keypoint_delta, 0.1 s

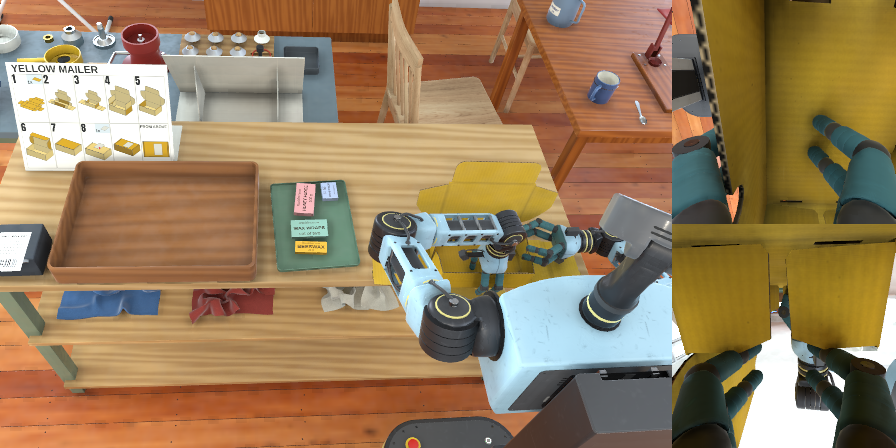R 571 1174 861, -100 3 -5, 5 -2 -100, 44, tips 18 -30 131, 19 31 131, -19 31 131, -19 -31 131. L 470 1259 803, 0 100 2, -6 -2 100, 59, tips 19 36 131, 19 -40 131, -19 -40 131, -19 34 131. Base. Camera 1275, 5 79 61, 100 -7 0

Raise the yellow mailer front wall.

R500507502499500505499499496t500498500i500500500m500499501r500500500 L495478501500501510500498482t500512501i500492501m500492500r500514501 B500500500
